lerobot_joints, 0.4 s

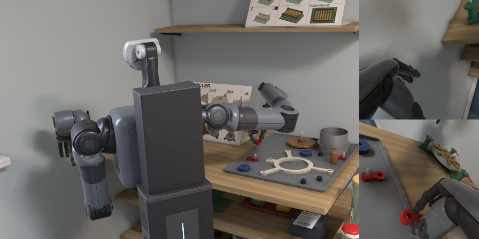R joints -17 78 25 84 115 -95 -83, 374 -574 853, -2 0 -100, 31 95 -1, 4, tips 16 31 123, 25 59 125, 6 45 64, -14 43 56. L joints 8 -2 1 144 -3 -114 -1, 434 258 908, 0 0 -100, -100 0 0, 96, tips 17 13 122, 29 -106 123, 6 -107 125, -18 -107 121. Torso joints 557. Base. Camera -1263 365 1530, 91 -31 -29, -35 -94 -7
{"right_j1.pos": -17.0, "right_j2.pos": 77.6, "right_j3.pos": 24.8, "right_j4.pos": 84.1, "right_j5.pos": 114.7, "right_j6.pos": -94.8, "right_j7.pos": -83.4, "right_grip.pos": 5, "right_thumb_x.pos": 16.0, "right_thumb_y.pos": 31.1, "right_thumb_z.pos": 123.1, "right_index_x.pos": 24.6, "right_index_y.pos": 59.2, "right_index_z.pos": 124.5, "right_middle_x.pos": 5.6, "right_middle_y.pos": 44.7, "right_middle_z.pos": 63.9, "right_ring_x.pos": -13.5, "right_ring_y.pos": 42.6, "right_ring_z.pos": 56.0, "left_j1.pos": 8.0, "left_j2.pos": -2.4, "left_j3.pos": 0.7, "left_j4.pos": 143.7, "left_j5.pos": -3.4, "left_j6.pos": -114.3, "left_j7.pos": -1.2, "left_grip.pos": 100, "left_thumb_x.pos": 16.9, "left_thumb_y.pos": 12.7, "left_thumb_z.pos": 122.0, "left_index_x.pos": 29.1, "left_index_y.pos": -106.0, "left_index_z.pos": 123.5, "left_middle_x.pos": 5.6, "left_middle_y.pos": -106.9, "left_middle_z.pos": 124.6, "left_ring_x.pos": -18.0, "left_ring_y.pos": -107.0, "left_ring_z.pos": 121.0, "t1.pos": 557.2, "forward.pos": 0.0, "left.pos": 0.0, "turn_left.pos": 0.0}

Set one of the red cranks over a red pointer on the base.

{"right_j1.pos": -14.2, "right_j2.pos": 80.2, "right_j3.pos": 22.6, "right_j4.pos": 94.9, "right_j5.pos": 113.9, "right_j6.pos": -82.1, "right_j7.pos": -60.9, "right_grip.pos": 0, "right_thumb_x.pos": 18.0, "right_thumb_y.pos": 42.4, "right_thumb_z.pos": 120.3, "right_index_x.pos": 23.9, "right_index_y.pos": 49.0, "right_index_z.pos": 120.8, "right_middle_x.pos": 5.6, "right_middle_y.pos": 44.7, "right_middle_z.pos": 63.8, "right_ring_x.pos": -13.4, "right_ring_y.pos": 42.2, "right_ring_z.pos": 56.7, "left_j1.pos": 8.1, "left_j2.pos": -2.4, "left_j3.pos": 0.7, "left_j4.pos": 143.7, "left_j5.pos": -3.4, "left_j6.pos": -114.4, "left_j7.pos": -1.2, "left_grip.pos": 100, "left_thumb_x.pos": 16.9, "left_thumb_y.pos": 12.7, "left_thumb_z.pos": 122.0, "left_index_x.pos": 29.1, "left_index_y.pos": -106.0, "left_index_z.pos": 123.5, "left_middle_x.pos": 5.6, "left_middle_y.pos": -106.9, "left_middle_z.pos": 124.6, "left_ring_x.pos": -18.0, "left_ring_y.pos": -107.0, "left_ring_z.pos": 121.0, "t1.pos": 556.5, "forward.pos": 0.0, "left.pos": -0.1, "turn_left.pos": 0.0}
